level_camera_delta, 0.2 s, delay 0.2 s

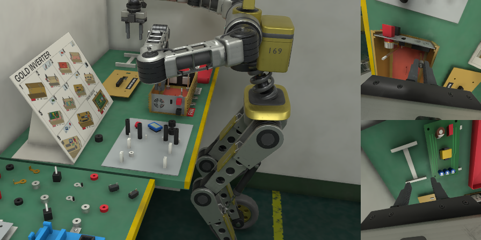R -199 573 1864, 0 100 0, 97 0 -22, 50. L -59 626 1409, 0 100 0, -98 0 18, 13. Base. Camera 710, 2 48 88, 100 -3 0

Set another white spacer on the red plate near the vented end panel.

L500543500500500500487 B500500500
